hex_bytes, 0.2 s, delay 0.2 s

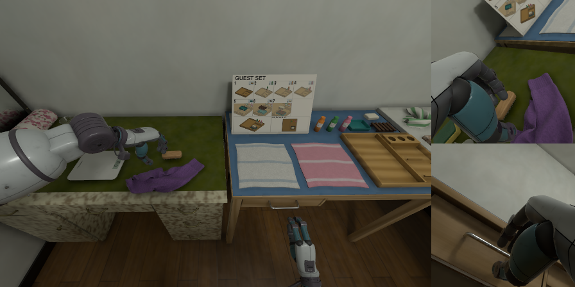R 311 738 250, -1 24 97, 0 -97 24, 26, tips 21 35 153, 30 81 154, 5 81 154. L -235 514 436, 4 100 7, -52 8 -85, 44, tips 21 -26 153, 30 -90 155, 6 -91 154. Base. Head 0 46. Camera 1394, 0 72 70, 100 0 0

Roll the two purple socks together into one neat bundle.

800800800800800800C7E8008008008008008008008008008117ED7F68047FD7F4A10800800800800800800800800800800800800800800
